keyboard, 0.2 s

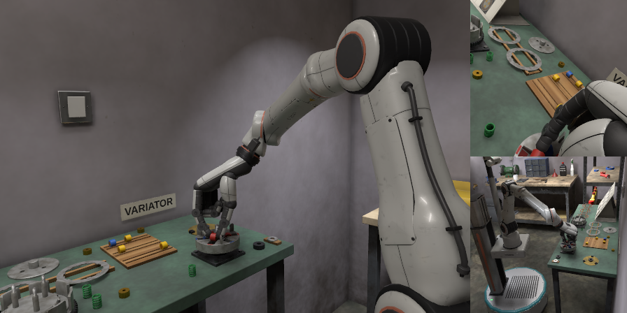R -59 298 816, -2 98 -21, -97 3 24, 0, tips 30 52 178, 31 84 176, 9 62 105, -14 56 94, -30 54 88. Camera 370, 0 14 99, 100 3 0

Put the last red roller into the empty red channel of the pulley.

> thumb 3 -10 1 index 1 8 2
